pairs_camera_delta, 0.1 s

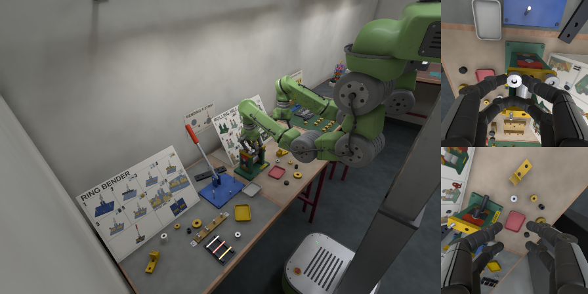R 312 -64 1160, 3 89 45, 96 9 -25, 36, tips 18 -26 146, 18 26 147, -18 26 147, -18 -26 146. L 162 15 1131, 18 73 66, -74 -35 58, 17, tips 19 16 146, 18 -17 146, -18 -6 142, -18 4 142. Base. Camera 841, -7 -81 -58

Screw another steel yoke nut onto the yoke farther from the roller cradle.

R: position x=+0 y=+0 z=+0 grip=+1 thumb thumb_x=+0 thumb_y=+0 thumb_z=+0 index index_x=+0 index_y=+0 index_z=-1 middle middle_x=+0 middle_y=-1 middle_z=+0 ring ring_x=+0 ring_y=+0 ring_z=+0 | L: position x=+5 y=+3 z=-5 rotation rx=+1.9 ry=+22.4 rz=+15.8 grip=-15 thumb thumb_x=-1 thumb_y=-25 thumb_z=-12 index index_x=+1 index_y=+37 index_z=-20 middle middle_x=+0 middle_y=+22 middle_z=-13 ring ring_x=+0 ring_y=-23 ring_z=-14 | base forward=+0 left=+0 turn_left=+0.0
